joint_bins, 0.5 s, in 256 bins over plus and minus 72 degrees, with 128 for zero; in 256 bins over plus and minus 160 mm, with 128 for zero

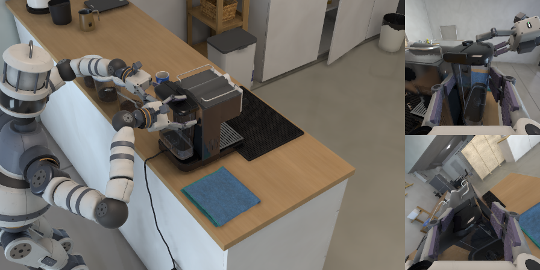R joints 146 74 94 123 63 68 94, 487 -303 272, 97 3 -25, -15 -75 -64, 77. L joints 117 20 105 87 111 27 -13, 489 -153 232, 25 -96 -14, -97 -26 -1, 69. Torso joints 399. Camera -193 -1360 1223, 44 63 -64, 82 -57 1

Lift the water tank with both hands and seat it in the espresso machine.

126 129 126 130 124 126 130 154 125 127 129 127 129 128 124 126 128
